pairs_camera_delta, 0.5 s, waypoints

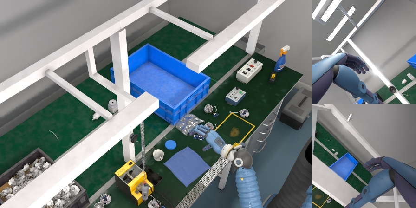R 512 -549 1493, 0 68 73, -75 -48 45, 116, tips 15 -27 139, 23 111 142, 6 111 142, -11 111 137. L 192 153 1560, -59 5 80, 47 83 30, 83, tips 15 27 139, 23 -70 142, 6 -71 142, -10 -81 137. Camera 2543, 0 -68 -73

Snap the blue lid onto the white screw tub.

R: position x=+0 y=+0 z=+1 rotation rx=+0.0 ry=-0.1 rz=+0.1 | L: position x=-46 y=+70 z=+162 rotation rx=+2.5 ry=-1.8 rz=+2.2 grip=+1 thumb thumb_x=+0 thumb_y=+0 thumb_z=+0 index index_x=+0 index_y=+0 index_z=+0 middle middle_x=+0 middle_y=-1 middle_z=+0
